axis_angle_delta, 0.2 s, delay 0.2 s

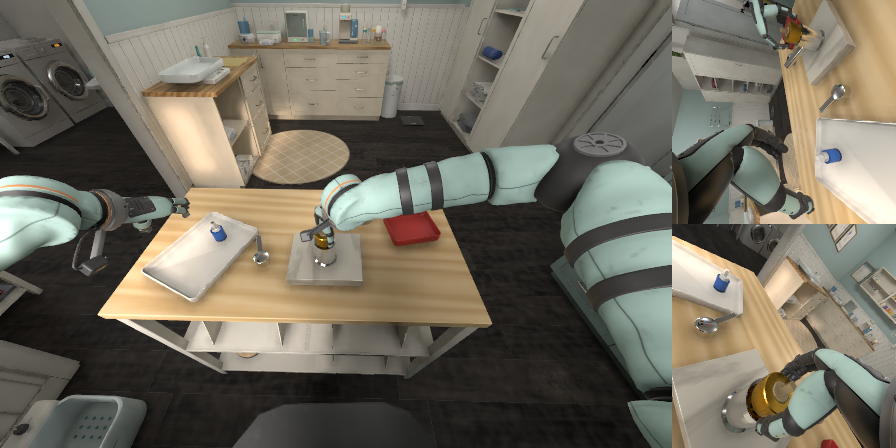R 511 20 931, -1 0 -100, 94 34 -1, 55, tips 12 6 105, 18 73 105, 3 73 105. L 493 360 1003, 43 38 -82, -66 75 0, 59, tips 13 -3 105, 18 -75 105, 4 -75 105. Camera 153 0 1352, 68 -1 -73, -1 -100 0

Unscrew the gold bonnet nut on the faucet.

right position: 0.0 0.1 0.1; rotation: -0.01 -0.01 -1.00 44.4; gripper: 4.3; thumb: 0.1 0.4 0.0; index: 0.0 -0.8 0.0; middle: 0.0 -0.7 0.0
left position: 0.0 0.1 0.0; thumb: 0.0 -0.1 0.0; index: 0.0 0.1 0.0; middle: 0.0 0.0 0.0
